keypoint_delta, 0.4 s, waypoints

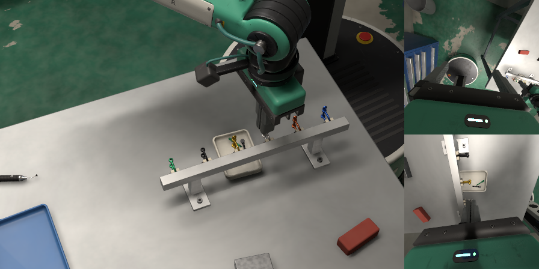R 84 810 593, 0 100 0, -45 0 89, 0. L 508 566 621, 0 100 0, -88 0 -47, 110. Camera 887, -1 82 58, 100 1 0

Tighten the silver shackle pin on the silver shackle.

R500500500484500503514500496
